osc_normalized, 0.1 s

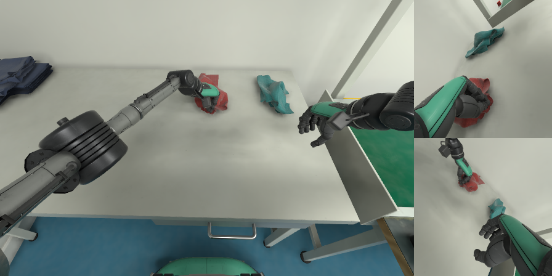R 443 -280 917, 0 0 -100, 96 26 0, 33, tips 15 23 124, 21 70 126, 4 71 125, -13 71 122, -28 73 109. L 677 -11 799, 12 2 -99, -61 79 -6, 0, tips 13 -46 123, 22 -48 125, 3 -51 126, -12 -47 122, -28 -49 110. Base. Head 0 46. Camera 123 -1 1313, 62 0 -78, 0 -100 0

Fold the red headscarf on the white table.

[0.000, 0.000, 0.000, 0.000, 0.000, 0.000, 0.32, 0.000, 0.000, 0.000, 0.000, 0.000, 0.000, 0.000, 0.000, 0.000, 0.000, 0.000, 0.000, 0.000, 0.000, 0.000, -0.023, 0.015, 0.061, -0.006, -0.001, 0.014, 1.00, 0.000, 0.000, 0.000, 0.000, 0.000, 0.000, 0.000, 0.000, 0.000, 0.000, 0.000, 0.000, 0.000, 0.000, 0.000, 0.000, 0.000, 0.000, 0.000, 0.000]
